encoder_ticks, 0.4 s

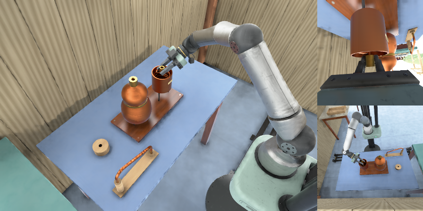R joints 7 44 -22 88 77 77 52, 662 -52 938, 37 75 -55, -90 44 0, 25. Torso joints 459. Camera 178 600 1672, 38 -50 -78, -79 -61 1
2127,2552,1792,3050,2929,2919,2644,25,459

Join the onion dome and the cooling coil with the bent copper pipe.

2131,2548,1790,3050,2923,2924,2646,42,460
